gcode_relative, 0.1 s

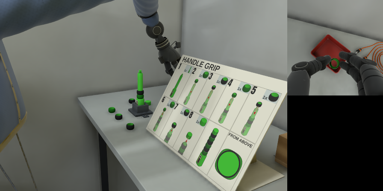R 786 399 107, 48 9 -87, 45 -88 16, 21, tips 0 -22 177, 15 19 177, -15 23 179. Camera 521 -776 431, 7 94 -32, 100 -8 0

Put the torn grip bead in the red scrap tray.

G91 G1 X7.2 Y4.2 Z-5.3 A-0.3 B0.0 C-1.0 S6.7
